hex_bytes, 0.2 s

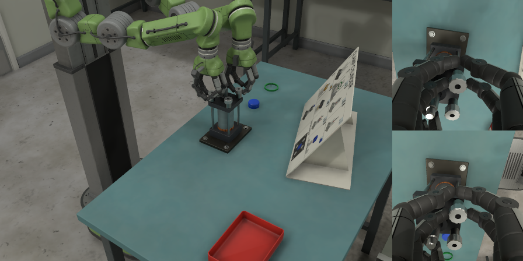R 5 747 1160, 0 100 1, -87 -1 49, 0, tips 18 -9 143, 18 5 141, -18 19 146, -18 -19 146. L 111 747 1205, 1 100 0, 87 -1 -49, 0, tips 19 9 143, 18 -4 142, -18 -18 146, -18 19 146. Base. Camera 935, -3 61 79, 100 5 0

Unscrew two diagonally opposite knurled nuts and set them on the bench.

80284780680E7FFC13BD080077081A8008A98298008D583880072F8367F384F8098107FEC33BD08008A08158007338228007228288008C782A800800800
